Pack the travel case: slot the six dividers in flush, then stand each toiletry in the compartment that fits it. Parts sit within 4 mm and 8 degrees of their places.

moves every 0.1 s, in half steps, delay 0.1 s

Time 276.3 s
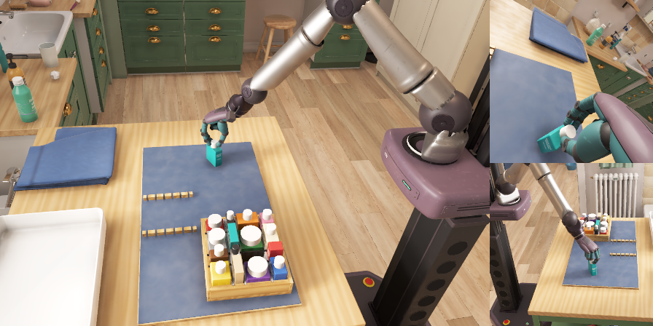C539 R488694517500600500407500536015t516532624i524562625m506563625r490540561l479540555e565572492

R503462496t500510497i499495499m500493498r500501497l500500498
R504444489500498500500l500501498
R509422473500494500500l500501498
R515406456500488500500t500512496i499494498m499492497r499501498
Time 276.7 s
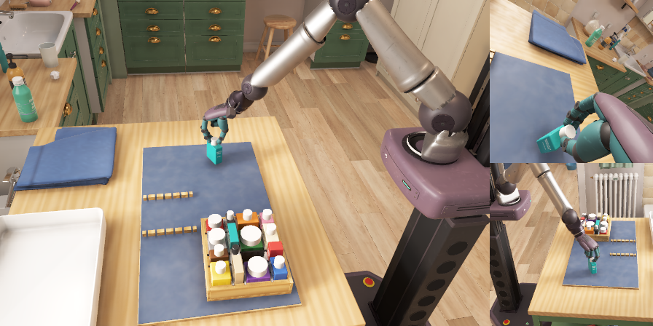C539 R488689516500600500407500536015t515532624i524562625m507563626r490541558l479541553e568567488

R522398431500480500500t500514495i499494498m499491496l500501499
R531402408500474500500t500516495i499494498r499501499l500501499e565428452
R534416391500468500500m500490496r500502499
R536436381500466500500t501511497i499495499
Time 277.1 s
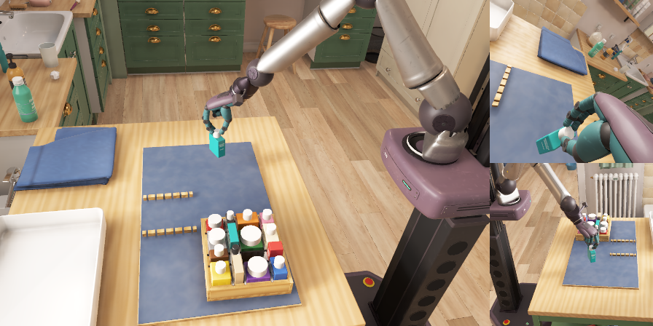C539 R492674506500600500403500526000t515542621i523557624m506557623r490542556l478542551e578556482

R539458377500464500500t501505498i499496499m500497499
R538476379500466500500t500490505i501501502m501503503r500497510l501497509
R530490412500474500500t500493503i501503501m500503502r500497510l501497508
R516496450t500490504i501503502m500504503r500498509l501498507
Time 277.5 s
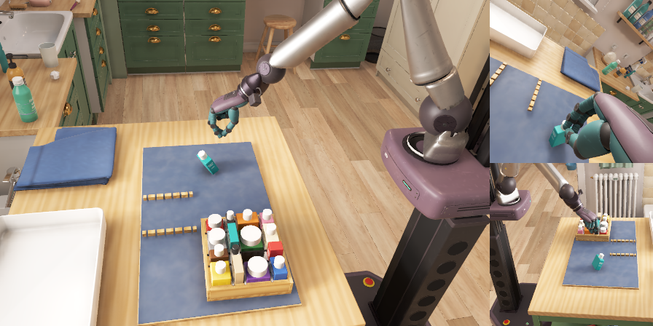C539 R497667486499600501400499507000t515542622i523556625m506556624r490541560l479540555e585550478

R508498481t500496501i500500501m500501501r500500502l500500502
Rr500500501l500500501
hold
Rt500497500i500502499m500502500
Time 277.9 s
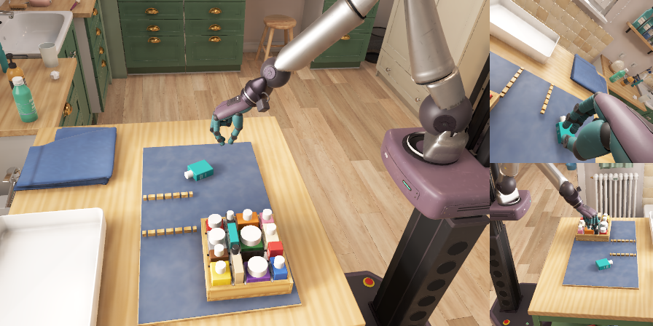C539 R498667482499600501400499503006t515536624i523557626m506558625r490540566l479539559e586550478

R500500502502502500500t500485500i500515499m500514500
R497500505502506500500t500474500i500527500m500525500
R488500510506514499500t500472500i500525500m500523500
R481500513511524498500i500519500m500519500
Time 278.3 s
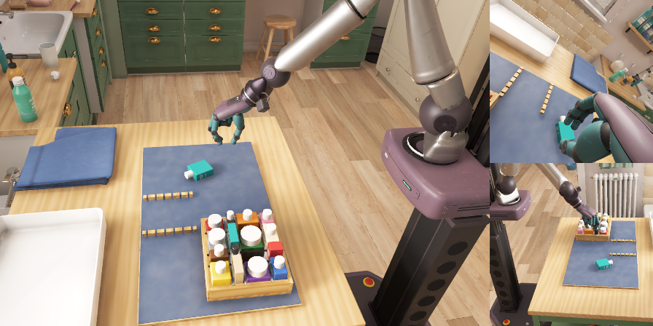C539 R498667483499600501400499504031t515524624i523570625m506570625r490540566l479539560e585550477

R472500517515534497500
R465498522517540497500i500504500
R462498527519546496500
R457500530521548496500e443574327
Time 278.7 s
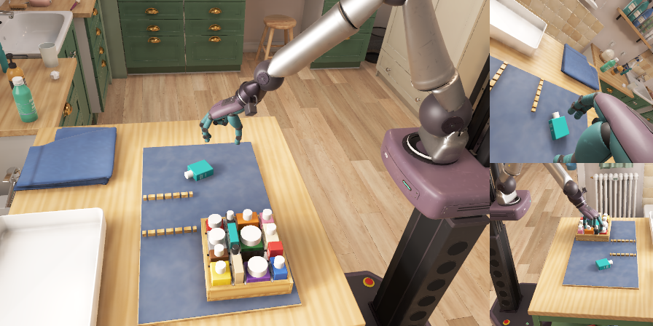C539 R495668485502600507402501519068t515505624i523589625m506588625r490540566l479539560e579552461

R455512530522548494500e437600335
R455530530522548494500e432624352
R456556528522548492500e426652371
R456576528520548490500
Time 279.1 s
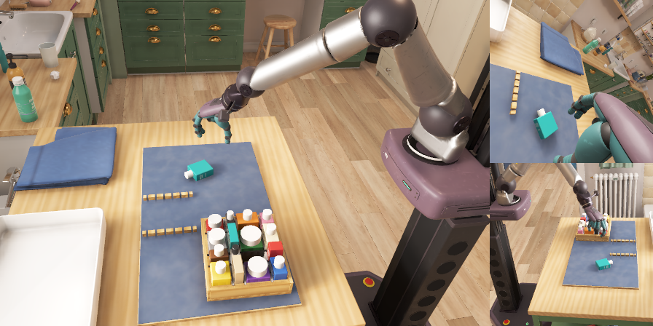C539 R487671491510598516412501547069t515504624i523589625m506589625r490540566l479539560e567571431

R455592530521548488500
R455600532519548487500
R459600531517544487500
R464594529513540488500
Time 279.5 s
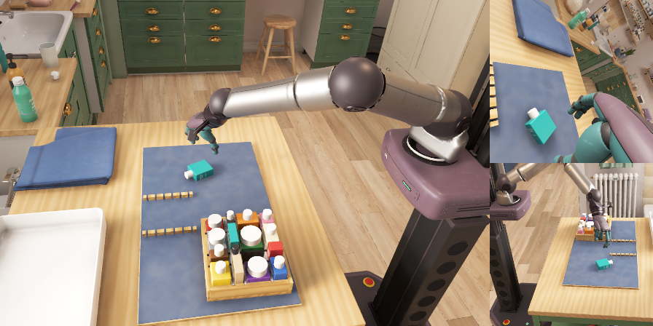C539 R480685496522595522427501569069t515504624i523589625m506589625r490540566l479539560e555599422

R473576523510532490500
R482556517507524493500
R490534510505514495500
hold
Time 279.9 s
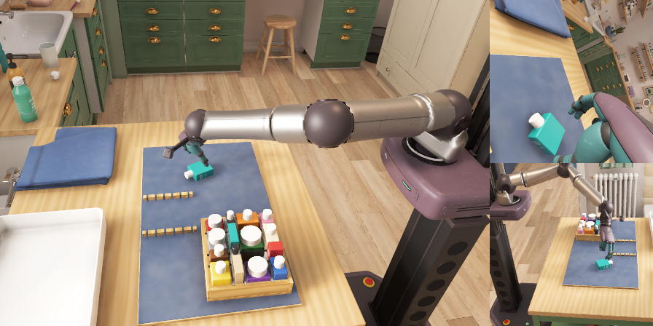C539 R476697499531592523440500580069t515504624i523589625m506589625r490540566l479539560e550615426

hold
hold
hold
hold
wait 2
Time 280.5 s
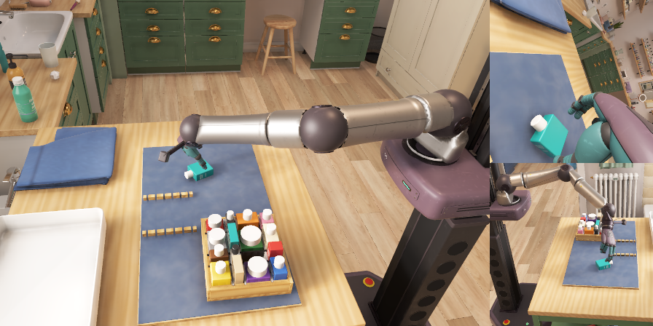C539 R475698500532592523442500581069t515504624i523589625m506589625r490540566l479539560e549616426

R502500502
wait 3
R504526503498502502500
R504550503
R504560503
R504552503
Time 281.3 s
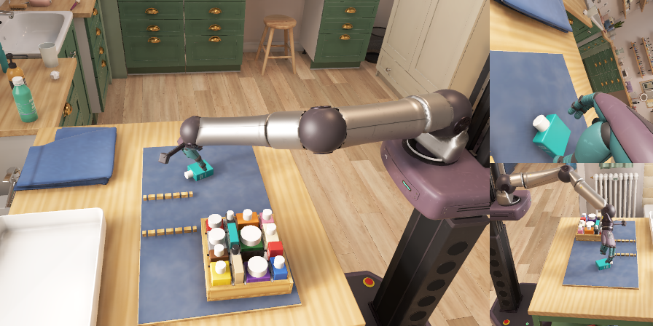C539 R475701500532592522442500582069t515504624i523589625m506589625r490540566l479539560e549618427

R502534500
R502522500t500508500i500494500m500494500
R502512500t500514500i500488500m500488500
Rt500513500i500488500m500488500
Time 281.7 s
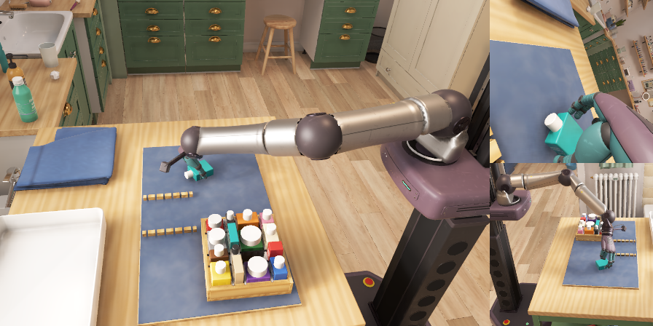C539 R475708500532592522443500582063t515508624i523586625m506586625r490540566l479539560e548623428

Rt500502500i500499500m500499500
Rt500507500i500498500m500498499r500501498l500500499
Rt501515498i499495499m500495498r500500497l501500497
Rt501519497i499492499m500492498
Rr500500497
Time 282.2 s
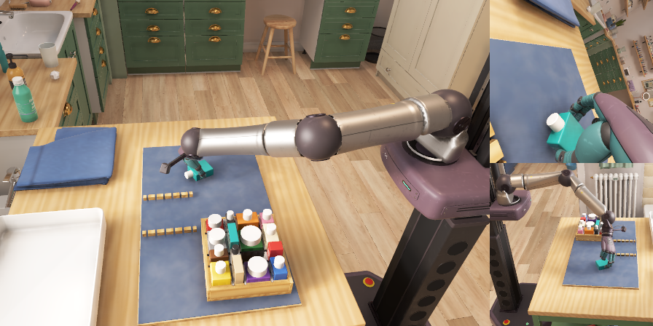C539 R475709500532592522443500582053t515513624i524582625m506582625r490540564l479539559e548623428

R502500502t501519497i500489499m500490498r500500497l501500497
hold
R502490502r500500497
R502478502500500502500r500500497l500500498
R502458502496498507500
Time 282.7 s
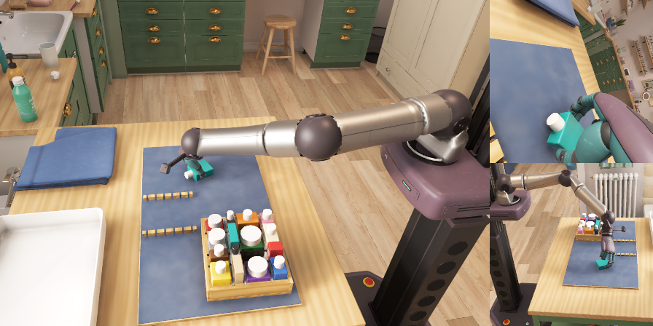C539 R476709500532592522443500582051t515514624i524581625m507581625r490540560l480539555e548623428

R504444503491494513500
R505446503484490521500t502519497r500501498l500501498
R509458506478488526500e512412502
R508474510473486533500e510406520
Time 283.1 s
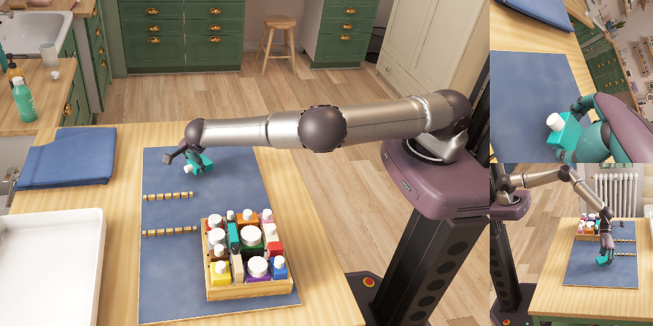C539 R475702500526595519440500580051t515514624i524581625m507581625r490540558l479539553e549615427

R510486512470484537500r499501499l500501499e506396550
R510494512468484538500e502384592
R510498512468482538500
R510498510466484536500r500502499l500501500
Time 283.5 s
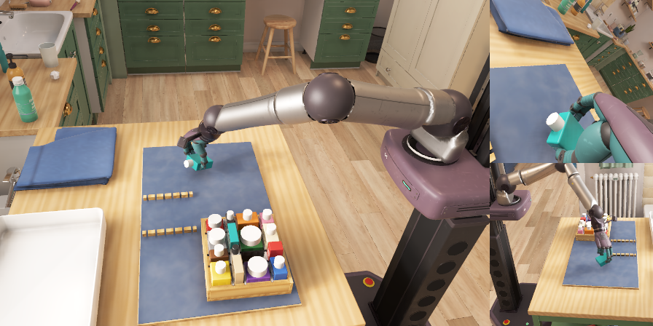C539 R476700501507600505434501575051t516514624i524581625m507581625r490541556l478541551e550599433

R508498510467484534500
R506494509467484532500
R502492509467484532500
R500490508465482534500
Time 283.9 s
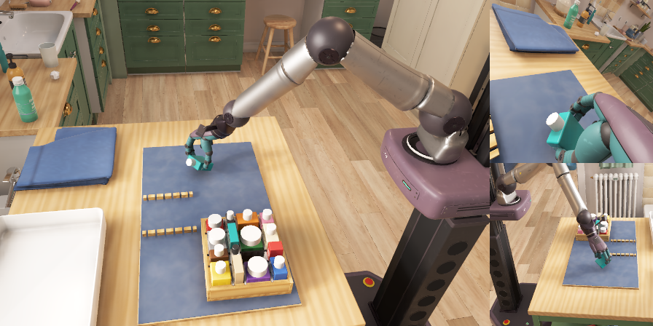C539 R477701502488598485427502568051t516514624i524581625m507581625r490543556l478542551e555580474

R500490508462482535500
R500488512460482535500
R499488514458482535500
R499490514456482534500
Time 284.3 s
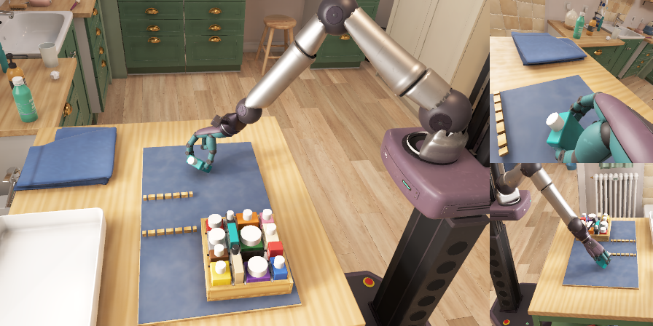C539 R477701502475590464420501560051t516514624i524581625m507581625r490543556l478542551e570588514

R501494516455484534500
R503496517455484532500
R503498517453484529500
R503500517454482527500
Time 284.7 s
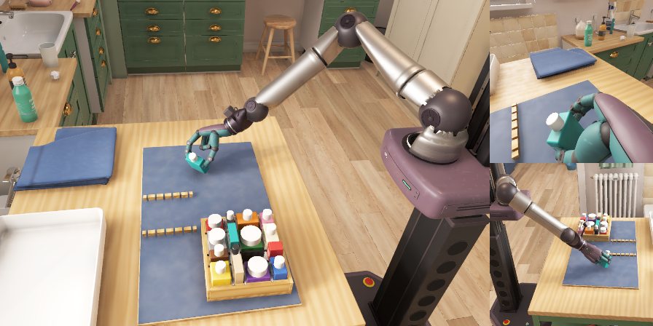C539 R476700502465574442414501552051t516514624i524581625m507581625r490543556l478542551e590614539

R503504515454482527500
R505506515456484524500
R506506511459486522500e554664486
R506506509466488516500e535626478
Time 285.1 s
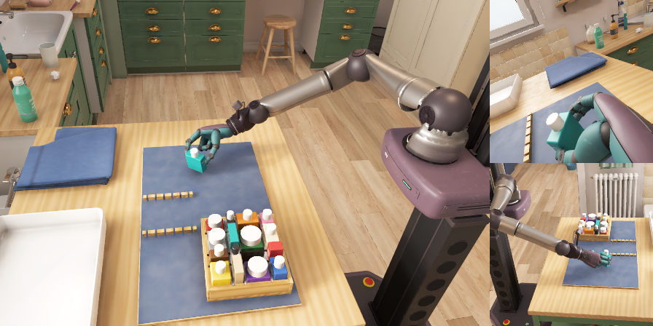C539 R476700504463553423410500543051t516514624i524581625m507581625r490543556l478542551e602643542

R505508505475492511500e518588479
R505506503484496507500
hold
hold
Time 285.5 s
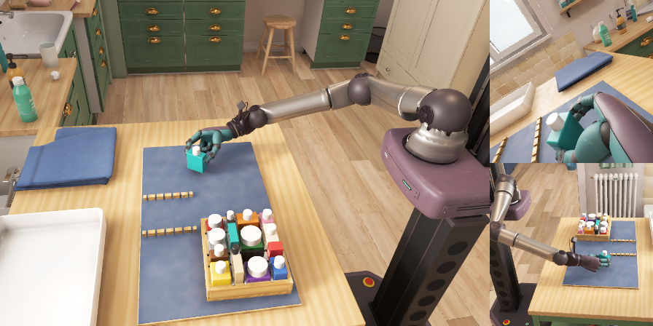C539 R476700505464540416408500539051t516514624i524581625m507581625r490543556l478542551e605654540

hold
hold
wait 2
R501498494
hold
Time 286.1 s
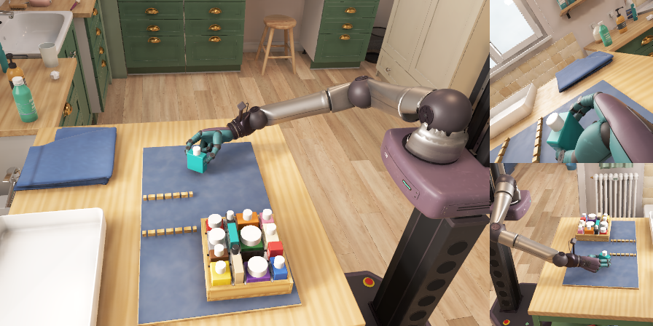C539 R476700505464539415408500539051t516514624i524581625m507581625r490543556l478542551e605655540

hold
hold
hold
R504500499
R504504501498500502500
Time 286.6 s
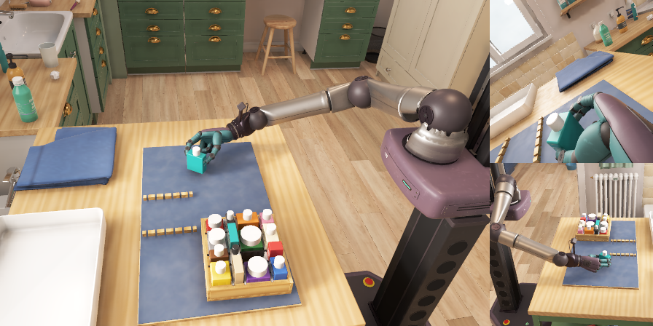C539 R476700504464539415408500539051t516514624i524581625m507581625r490543556l478542551e605655540

R506510501
R504512503
R504512501
R502512500
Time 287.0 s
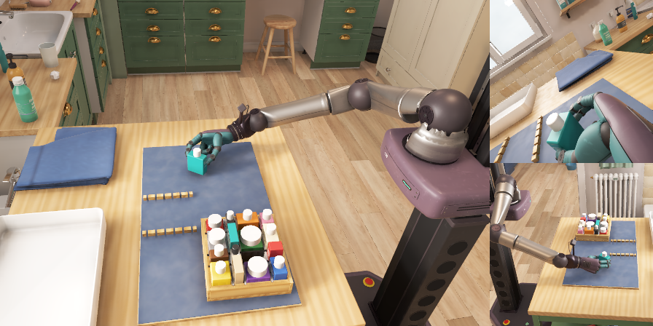C539 R477702505464538415408500539051t516514624i524581625m507581625r490543556l478542551e605657539

R502514498
R502514498
hold
hold
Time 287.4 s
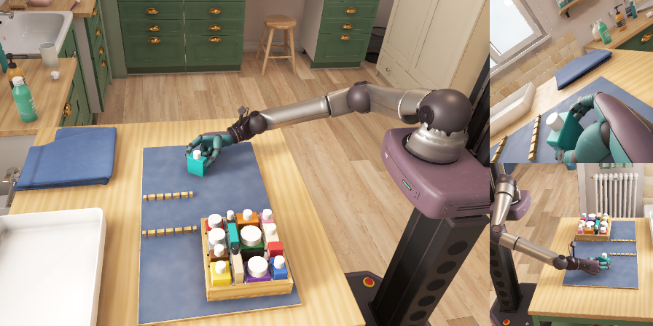C539 R477704505464537415408500539051t516514624i524581625m507581625r490543556l478542551e605659538

R502496498
hold
hold
hold
R502498498
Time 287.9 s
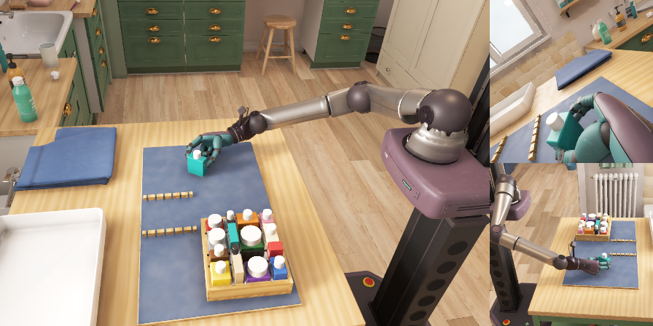C539 R477704505464538415408500539052t516514624i524581625m507581625r490543556l478542551e605658538

hold
Rt501511499i499494500m500495500
Rt500501500i500499500m500499500
R502496498t500498500i500502500m500502500
Rt500496500i500504500m500504500
Rt500491500i500508500m500508500r500499502l500499501
Rr500498504l501498503
Rt499495500i500503500m499503500l501498506
